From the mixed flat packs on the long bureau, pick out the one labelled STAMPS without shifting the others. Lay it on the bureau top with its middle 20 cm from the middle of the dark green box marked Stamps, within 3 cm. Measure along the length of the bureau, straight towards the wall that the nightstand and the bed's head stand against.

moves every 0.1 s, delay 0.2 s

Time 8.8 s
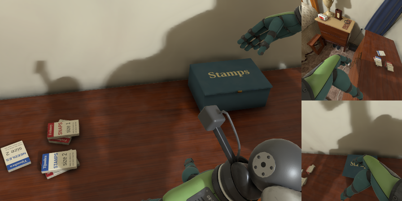C540 R573614450432565466483531594096t515488623i521606624m504606625r487607622l472604602e677629433 L510620338474566570572465560096t515512623i521394624m504394625r487393622l472396602e555613243

hold
Lm500502500
Li498500500m500519499r500511501l500502501
Li496500500m500544485r500542494l502524507
Li495500500m502556462r502564467l506554496
Lm502542456r503552448l507562468
Li498500500m502519468r502524454l504539454
Lr501504475l502512462
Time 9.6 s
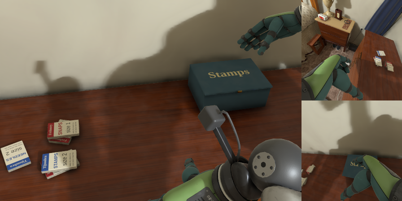C540 R573614450432565466483531594096t515488623i521606624m504606625r487607622l472604602e677629433 L510620338474566570572465560077t515512623i517395624m505447601r488448604l476435606e555613243

Lm500502493l500499483
Li499501500m500500495r500500496l501500495
L496501503498502501500t500494501i499506501l500500498
L490501508495505503500t500489501i500511501
L485502514491509505500t500492501i500508501l500500499
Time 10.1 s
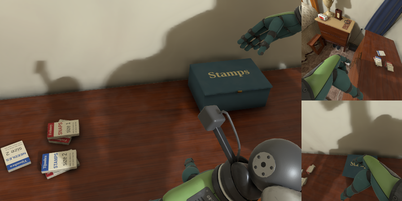C540 R573614450432565466483531594096t515488623i521606624m504606625r487607622l472604602e677629433 L510620338474566570572465559071t515512623i515396624m506457575r490460567l479461561e555613243

L482503517489511507500t500494500i500506500
L481504517488512507500i500503500
L482504516488513507500t500491501i500509501m500500499r500500499l501500499
L483504516488513507500t500498500i500501500m501500500r500500501l501500500
L483504516488512508500t500499500r500500501
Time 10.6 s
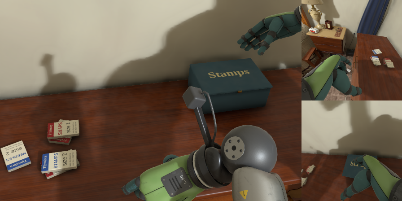C540 R573614450432565466483531594096t515488623i521606624m504606625r487607622l472604602e677629433 L502622345479576561585483550054t515501624i515407625m506456574r490460566l478461560e550612250

L484504516488512508500r500500501e488492512
L484505515488513507500
L485505514488512507500m499500500
L486505514488512507500
L487505514488513507500
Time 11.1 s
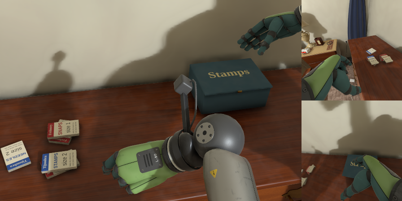C540 R573614450432565466483531594096t515488623i521606624m504606625r487607622l472604602e677629433 L493625353482587547596504529052t515499624i515408625m507456574r490460566l479461560e543608256

L486506513487513508500
L486506513488512508500
L487506514488512507500
L488506514488512507500
L487506513488513507500
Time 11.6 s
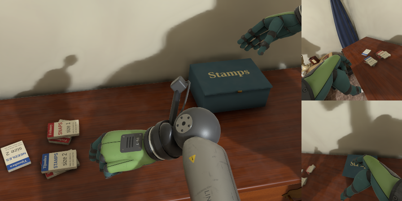C540 R573614450432565466483531594096t515488623i521606624m504606625r487607622l472604602e677629433 L485628360479593530598521503052t515499624i515408625m506456574r490460566l479461560e539605263

L488507513488513507500
L488507513488512507500e493492511
L488507513488512508500
L488508512488513508500
L488509513488513507500
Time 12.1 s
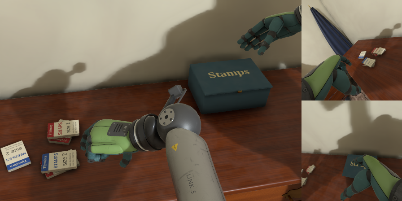C540 R573614450432565466483531594096t515488623i521606624m504606625r487607622l472604602e677629433 L478631366472595513592531474052t515499624i515408625m506456574r490460566l479461560e535602270

L488508512488512507500
L488509512488512507500
L488509512488513507500
L488509512488513508500
L489510512488513508500
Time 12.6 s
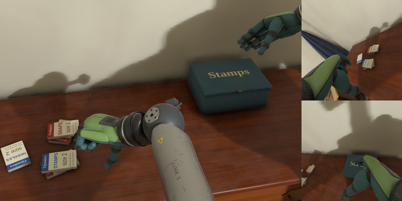C540 R573614450432565466483531594096t515488623i521606624m504606625r487607622l472604602e677629433 L471636373461592499578532447052t515499624i515408625m506456574r490460566l479461560e533599277

L488511512488512507500
L487511512488512507500
L488512512488513507500
L488513511488513507500e497492515
L488514511488512507500
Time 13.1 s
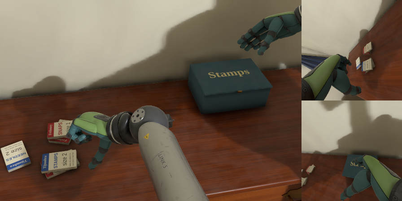C540 R573614450432565466483531594096t515488623i521606624m504606625r487607622l472604602e677629433 L463642379447584489558526423052t515499624i515408625m506456574r490460566l479461560e531597284

L487514511488512507500
L487515512488513507500
L487516511488513507500
L487517511489512507500
L487518509490511506500
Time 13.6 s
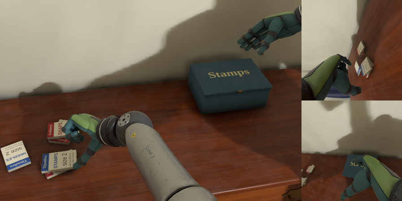C540 R573614450432565466483531594096t515488623i521606624m504606625r487607622l472604602e677629433 L456649385434573484535512407052t515499624i515408625m506456574r490460566l479461560e530594294

L489517508492508505500
L491513506496504503500
L494508504498502501500
L496505502
hold
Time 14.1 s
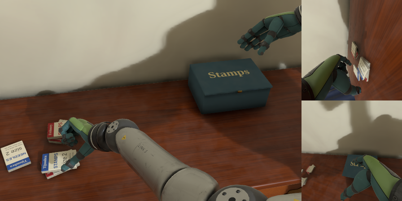C540 R573614450432565466483531594096t515488623i521606624m504606625r487607622l472604602e677629433 L449657389426565484521500402052t515499624i515408625m506456574r490460566l479461560e533594306

hold
hold
Lt503499500i502499500
Lt503483500i506493500
Lt502470501i507483497
Li505483496
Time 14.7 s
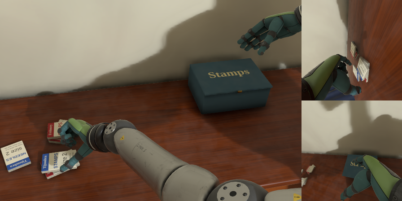C540 R573614450432565466483531594096t515488623i521606624m504606625r487607622l472604602e677629433 L449658389426565484521500402051t517498624i516407625m506456574r490460566l479461560e533594308

Lt500479499i502484494
Li501488495
hold
hold
Li500496498
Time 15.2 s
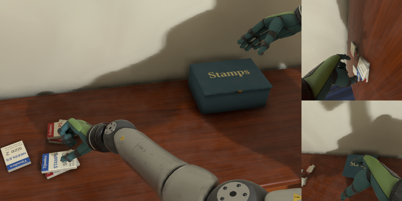C540 R573614450432565466483531594096t515488623i521606624m504606625r487607622l472604602e677629433 L449658389426565484521500402030t518465624i522384619m506456574r490460566l479461560e533594308

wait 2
Lt500499500
hold
L500501499t501498499
L498507497501500499500
L496513495
L495515494500500498500t500499500
L496514494
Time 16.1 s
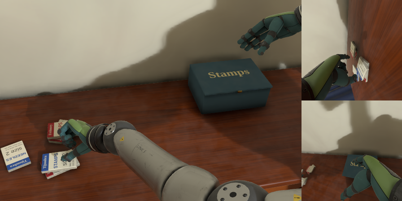C540 R573614450432565466483531594096t515488623i521606624m504606625r487607622l472604602e677629433 L448659389426566484521500402030t519462623i522379617m506456574r490460566l479461560e533595308

L497512496501500499500t500499500
L499511498
L499508499
L500505500
hold
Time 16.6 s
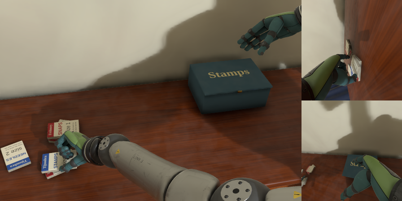C540 R573614450432565466483531594096t515488623i521606624m504606625r487607622l472604602e677629433 L447666386428567485521501402029t519461623i522379617m506456574r490460566l479461560e536597312

L500501500
hold
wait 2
Li499505503
Li499511505
Li499511505
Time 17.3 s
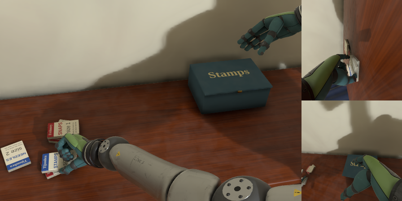C540 R573614450432565466483531594096t515488623i521606624m504606625r487607622l472604602e677629433 L447668386428567485521501402029t519461623i522379617m506456574r490460566l479461560e537598313

Li500512505
Lt500503501i500512504
Lt500505501i500512504
Lt503504500i501512503
Lt506501500i501512503
